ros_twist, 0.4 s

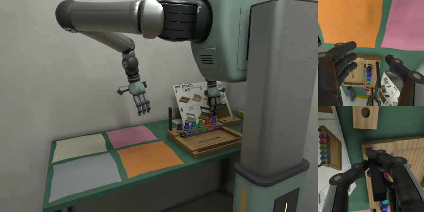R 488 -277 121, -11 -3 -99, -99 1 11, 9, tips 0 -12 144, 23 0 144, 0 15 147, -23 -3 144. L 445 225 214, 0 -17 -98, 100 -2 0, 54, tips 0 37 145, 23 -35 147, 0 -35 146, -23 -35 146. Base. Camera -478 554 490, 88 -41 -26, -43 -90 -3

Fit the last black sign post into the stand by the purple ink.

right_twist: {linear: {x: 0.000, y: 0.000, z: -0.002}, angular: {x: 0.00, y: 0.00, z: 0.00}}
right_gripper: {position: 0.007}
right_thumb: {thumb_x: 0.000, thumb_y: -0.020, thumb_z: 0.008}
right_index: {index_x: 0.000, index_y: 0.000, index_z: 0.000}
right_middle: {middle_x: 0.000, middle_y: 0.037, middle_z: 0.015}
right_ring: {ring_x: 0.000, ring_y: 0.000, ring_z: 0.000}
left_twist: {linear: {x: 0.000, y: 0.000, z: 0.000}, angular: {x: 0.00, y: 0.00, z: 0.00}}
left_gripper: {position: 0.054}
left_thumb: {thumb_x: 0.000, thumb_y: 0.000, thumb_z: 0.000}
left_index: {index_x: 0.000, index_y: 0.000, index_z: 0.000}
left_middle: {middle_x: 0.000, middle_y: 0.000, middle_z: 0.000}
left_ring: {ring_x: 0.000, ring_y: 0.000, ring_z: 0.000}
cmd_vel: {linear: {x: 0.000, y: 0.000}, angular: {z: 0.000}}
